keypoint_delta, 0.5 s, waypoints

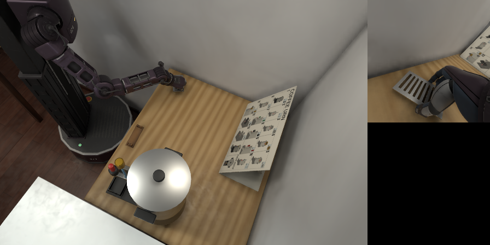R 28 1137 832, -2 96 30, 100 0 5, 35, tips 12 6 105, 12 71 105, 5 36 60, -9 34 53, -18 33 49. Base. Camera 1152, 4 88 47, 100 -5 0

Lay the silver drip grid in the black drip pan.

R496481496516500502484500500t502527496i503473495m500500496r500500497l500500497 B500500500
